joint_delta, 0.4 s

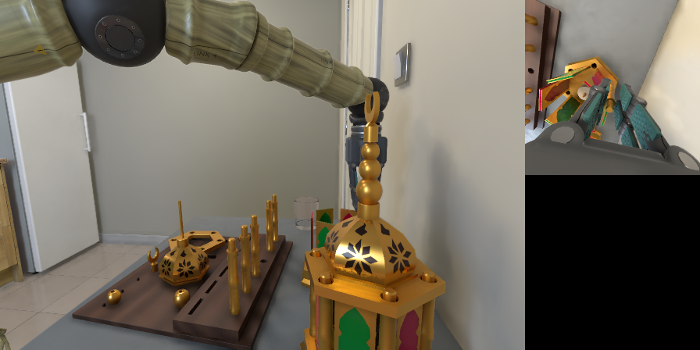R joints 107 9 43 41 -45 -77 -44, 1029 -143 167, 0 0 -100, 89 -45 0, 19. Torso joints 581. Base. Camera 637 -674 334, 27 95 -16, 96 -28 -3

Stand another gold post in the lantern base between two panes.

R505500500499502494499503 B500500500
